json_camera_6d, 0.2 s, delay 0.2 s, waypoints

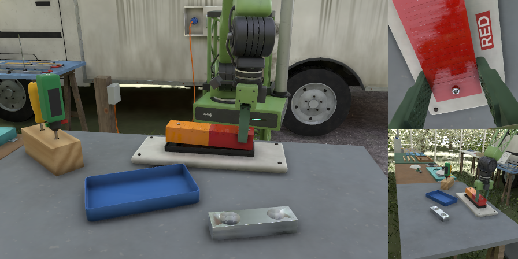R 122 16 862, -3 93 36, 16 -35 92, 53. Base. Camera 383, -1 -94 -35
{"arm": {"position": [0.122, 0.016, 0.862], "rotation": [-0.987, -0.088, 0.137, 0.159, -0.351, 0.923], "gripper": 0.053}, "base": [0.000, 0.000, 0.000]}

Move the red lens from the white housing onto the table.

{"arm": {"position": [0.121, -0.020, 0.848], "rotation": [-0.987, -0.090, 0.136, 0.159, -0.352, 0.923], "gripper": 0.044}, "base": [0.000, 0.000, 0.000]}
